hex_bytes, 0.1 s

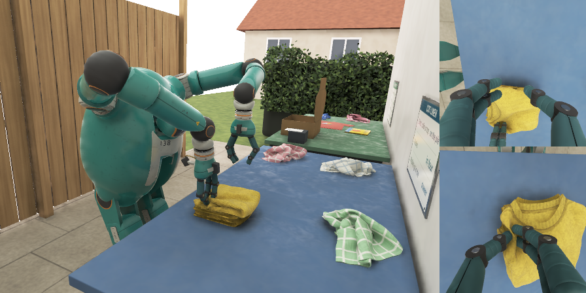R -22 403 863, 8 98 15, 44 -17 88, 0, tips 0 -7 147, 12 6 148, -12 7 148. L 93 318 1022, 2 100 0, 89 -2 -46, 36, tips 0 27 145, 12 -26 147, -12 -26 147. Base. Camera 1290, 1 26 97, 100 -4 0

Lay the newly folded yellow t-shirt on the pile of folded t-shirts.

8008057EC7E3800800FFF800800800800800800800800800800800800800800800B79800800800800800800800800800800800800
